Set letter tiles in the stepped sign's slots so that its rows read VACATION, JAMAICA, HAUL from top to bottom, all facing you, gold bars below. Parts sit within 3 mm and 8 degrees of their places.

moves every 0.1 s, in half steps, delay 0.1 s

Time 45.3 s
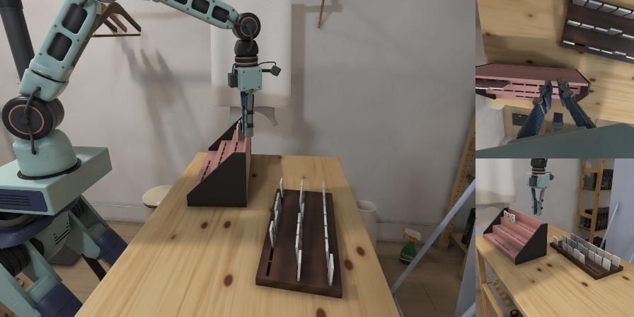C523 R507567465501600504517504402015e424469444

R517514405490590501500
R517516407490588499500
R519520402490592499500
R519522400492592497500
R517528399492590495500
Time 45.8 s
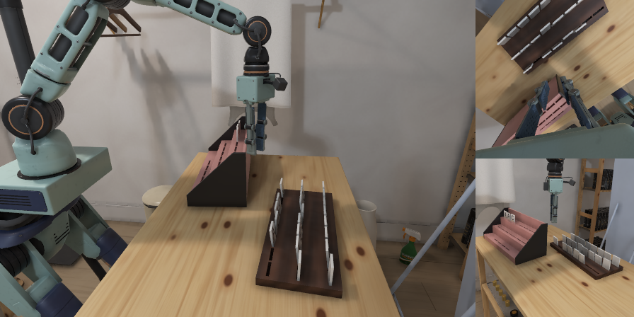C523 R512570438499600495437496423031e429473443

R519534396489586493500
R519542398489580493500
R517548403491574493500
R516554415493560492500
R513560429494546494500
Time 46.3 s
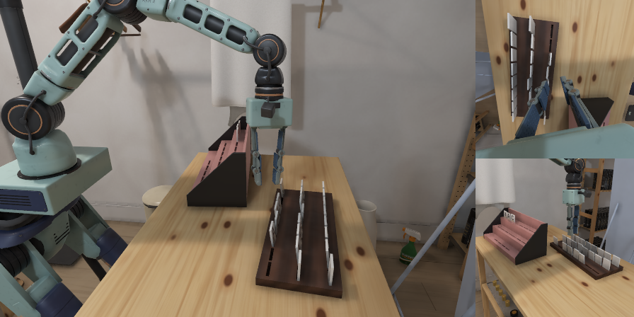C523 R517580411498599489400497491031e439481440

R510558449496532494500
R506552470496522496500
R503540484498514496500
R502526496
R500514500
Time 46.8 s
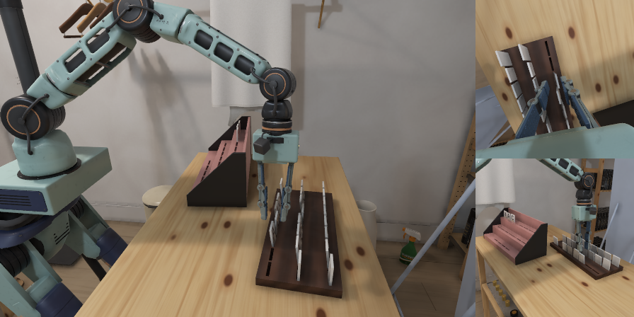C523 R520595398498599486402501521031e446490437

hold
hold
R500500500
hold
hold
R500510500
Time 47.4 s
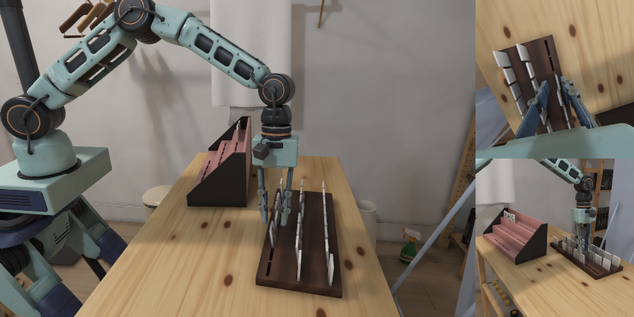C523 R520597398499599486402502521031e447490437

R500520498498500502500
R500528498
R502530500
R500524500
R500514500500500498469
